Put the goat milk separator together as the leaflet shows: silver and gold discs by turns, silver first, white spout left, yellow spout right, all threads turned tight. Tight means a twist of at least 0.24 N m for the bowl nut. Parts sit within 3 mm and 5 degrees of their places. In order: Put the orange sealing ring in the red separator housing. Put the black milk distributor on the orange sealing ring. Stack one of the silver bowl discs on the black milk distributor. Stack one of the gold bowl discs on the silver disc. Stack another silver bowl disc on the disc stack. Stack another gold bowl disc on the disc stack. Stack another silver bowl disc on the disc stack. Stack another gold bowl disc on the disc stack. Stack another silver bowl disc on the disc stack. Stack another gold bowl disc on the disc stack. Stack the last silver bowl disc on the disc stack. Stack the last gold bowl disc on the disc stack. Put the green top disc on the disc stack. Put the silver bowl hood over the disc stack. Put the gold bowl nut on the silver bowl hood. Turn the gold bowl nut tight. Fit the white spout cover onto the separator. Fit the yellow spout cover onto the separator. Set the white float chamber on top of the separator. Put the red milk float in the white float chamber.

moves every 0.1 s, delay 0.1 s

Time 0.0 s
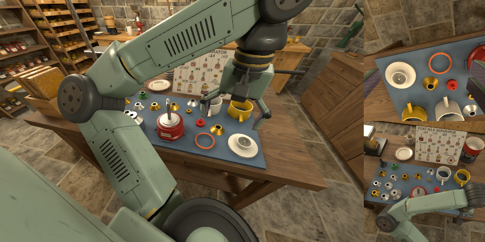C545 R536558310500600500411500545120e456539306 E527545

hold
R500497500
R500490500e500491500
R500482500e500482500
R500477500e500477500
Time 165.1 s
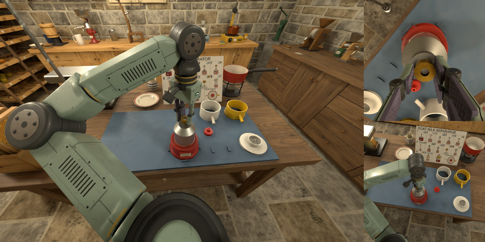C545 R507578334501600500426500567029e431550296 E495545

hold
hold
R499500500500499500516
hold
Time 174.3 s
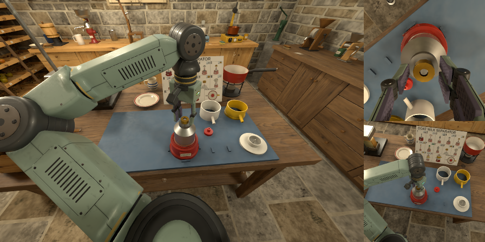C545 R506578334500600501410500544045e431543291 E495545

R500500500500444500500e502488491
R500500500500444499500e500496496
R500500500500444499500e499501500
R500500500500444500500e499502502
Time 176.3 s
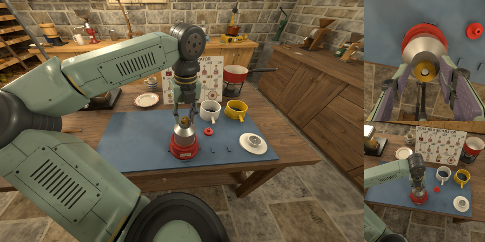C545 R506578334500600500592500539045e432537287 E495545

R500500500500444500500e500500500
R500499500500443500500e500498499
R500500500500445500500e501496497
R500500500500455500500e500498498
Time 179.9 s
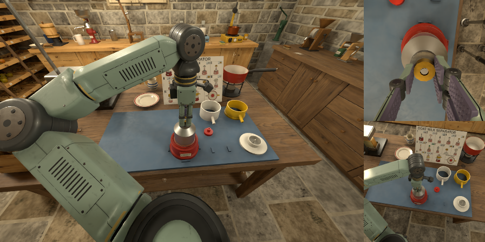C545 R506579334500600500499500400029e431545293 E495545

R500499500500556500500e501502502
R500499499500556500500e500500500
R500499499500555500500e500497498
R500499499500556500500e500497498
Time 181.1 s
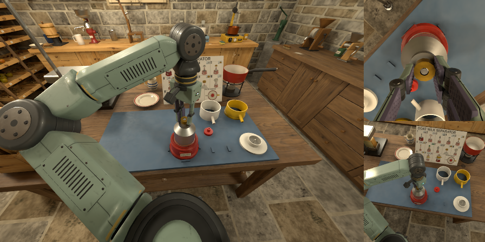C545 R507579334500600500425500567029e431547294 E495545

hold
hold
hold
R498499499500499500516
R498500499500498500500
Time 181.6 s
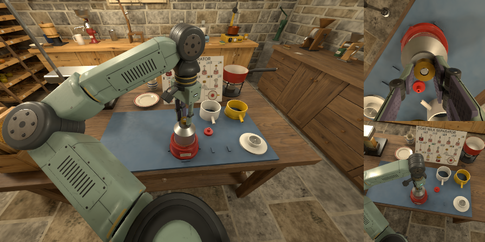C545 R507579334501600500433500574029e431549296 E495545

R498500499500488501500
R499500500500476501500
R500500500500461500500e500477484
R500500500500451499500
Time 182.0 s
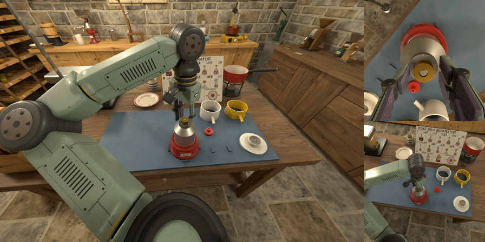C545 R506579334500600500422500562045e431547294 E495545

R500500500500446500500
R500500500500444500500e503482487
R500499500500444500500e500496496
R500500500500444499500e499504501
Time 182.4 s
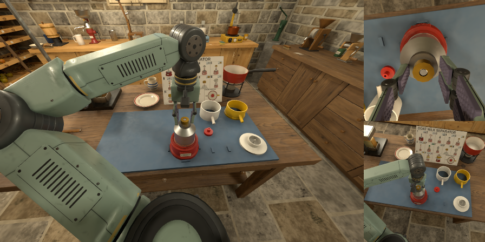C545 R506579334499600500400499494045e432537287 E495545

R500500500500444499500e499502500
R500500500500443500500e500499499
R500500500500444500500e500500501
R500500500500443500500e500502502
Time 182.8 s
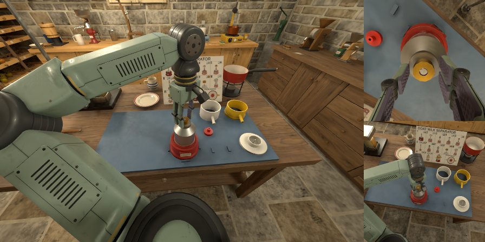C545 R506578334500600500434500425045e432537287 E495545

R500500500500445500500e500500500
R500500500500445500500e500499499
R500500500500444500500e500500500
R500500500500443500500e500497497
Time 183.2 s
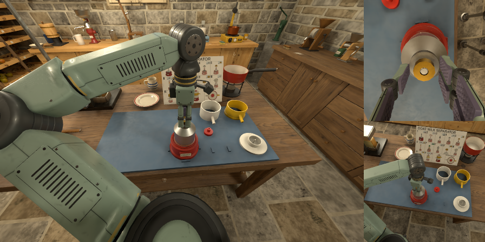C545 R506579334500600500507500400045e432537287 E495545

R500500500500444500500e501496497
R500500500500444500500e500499499
R500500500500443500500e499502501
R500500500500444500500e499500499
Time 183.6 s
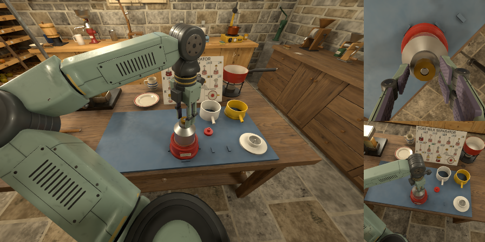C545 R506579334500600500577500436045e432536286 E495545

R500500500500444500500e500498499
R500500500500444500500e499501500
R500500500500444500500e499502501
R500500500500444500500e500500499
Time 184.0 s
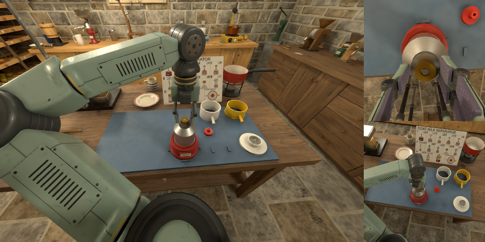C545 R506579334500600500599500510045e432536286 E495545

R500500500500444500500e500499499
R500500500500443500500e500500500
R500500500500443500500e499502501
R500500500500445500500e501497498
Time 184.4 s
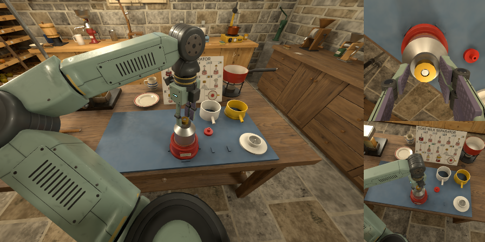C545 R506579334500600500562500578045e432536286 E495545

R500500500500455500500
R500500500500467500500e502492494
R500499500500482500500
hold
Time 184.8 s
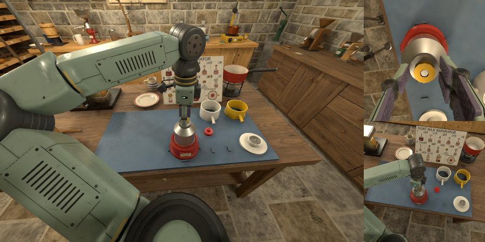C545 R506579334500600500502500600045e432533284 E495545

hold
R500500499500501500460
R500500500500500500460
R500500500500500500460
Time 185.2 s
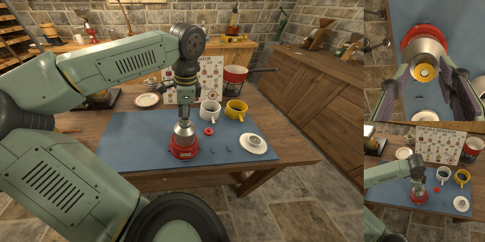C545 R506578334500600500496500600044e433533284 E495545

R500500500500500500461
hold
hold
hold
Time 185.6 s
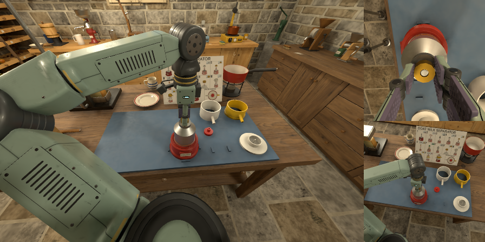C545 R506578334500600500496500600029e433533284 E495545

hold
R500500500500502500500
R500500500500511500500
R500500500500523500500e496516512
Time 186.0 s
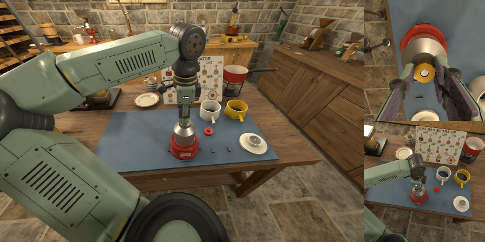C545 R506578334500600500497500600029e433533284 E495545

R500500500500538500500
R500500499500549500500
R500500499500555500500
R500500499500557500500e499518512
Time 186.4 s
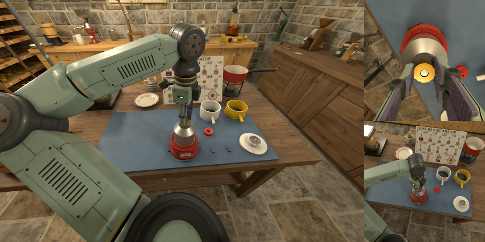C545 R506579334500600500543500590029e431542290 E495545

R500500499500556500500e500503502
R500500499500556500500e500496497
R500500499500557500500e500498498
R500500498500556500500e500500499
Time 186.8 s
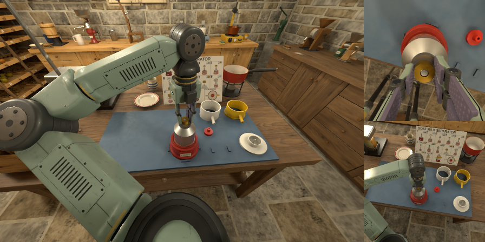C545 R507579334500600500598500521029e431545293 E495545

R499500498500556500500e500498498
R499500498500556500500e499503501
R499500498500556501500e499503502
R499500499500556501500e500499499
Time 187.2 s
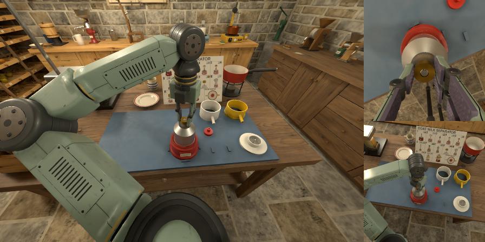C545 R507579334501600500588500453029e431546293 E495545

R498500499500557501500e499496496
R498500499500556501500e500498498
R498500499500557501500e499499499
R498499499501556501500e500496497
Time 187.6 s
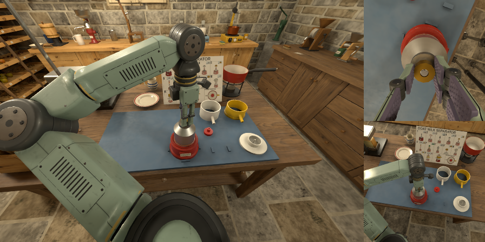C545 R507579334501600500528500404029e431546293 E495545

R498499499501556501500e499501500
R498499500501556501500e500502501
R498499500501556501500e500499499
R498499500501556500500e499497496
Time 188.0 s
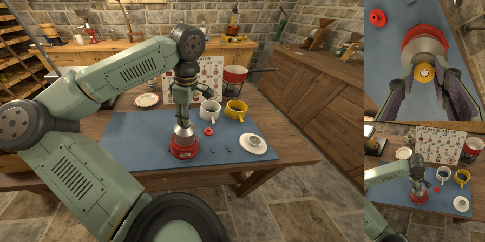C545 R507579334500600500451500413029e431546294 E495545

R498499501501555500500e499498497
R498499501501556500500e500498498
R498499501501556500500e500497497
R499499501501556500500e499501500
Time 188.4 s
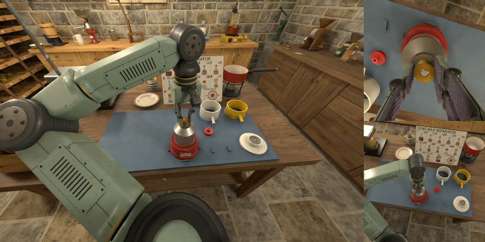C545 R507579334500600500403500474029e431546293 E495545

R499499501501556500500e500503502
R499499501501554500500e500510507
R499499501501544500500e500504502
R500499501501534500500e500501500
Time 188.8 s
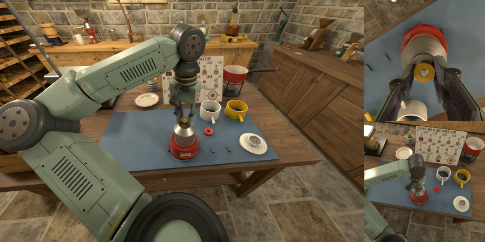C545 R506579334500600500413500550029e431548295 E495545

R500499501501518500500
hold
hold
hold
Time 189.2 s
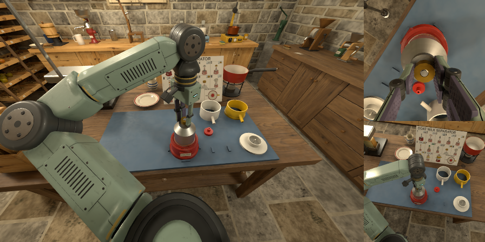C545 R506579334500600500433500575029e431548295 E495545

R500499501501500500516
R500500501501498500500
R500501500500488500500
R500501500500476500500
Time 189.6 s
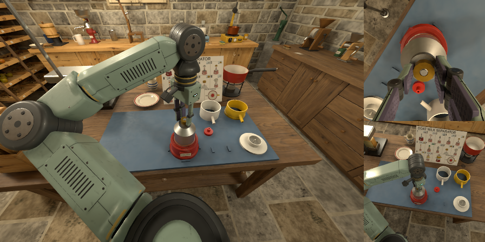C545 R506578334500600500433500574036e431548295 E495545

R500500500500461500500e500477484
R500500500500451500500
R500500499500445499500e502478483
R500500500501445499500e501489490
